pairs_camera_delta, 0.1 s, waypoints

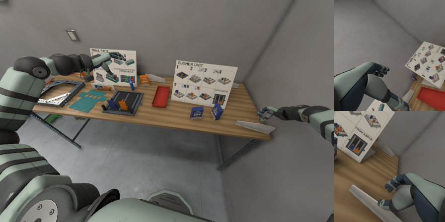R 554 38 660, -19 58 79, 39 -70 60, 30, tips 12 18 105, 20 61 105, 5 61 106, -8 34 56. L -227 -203 527, 44 20 88, -47 88 3, 81, tips 13 10 103, 18 -89 104, 3 -90 105, -11 -90 102. Base. Camera 636, 0 -66 -75

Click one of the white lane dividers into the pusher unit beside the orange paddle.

R: position x=+5 y=+3 z=-3 rotation rx=-0.1 ry=+0.0 rz=+0.0 grip=-1 thumb thumb_x=+1 thumb_y=-1 thumb_z=+0 index index_x=+0 index_y=+0 index_z=+0 middle middle_x=+0 middle_y=+0 middle_z=+0 ring ring_x=+0 ring_y=-1 ring_z=+0 | L: position x=-1 y=+0 z=+2 rotation rx=-0.1 ry=+0.0 rz=+0.0
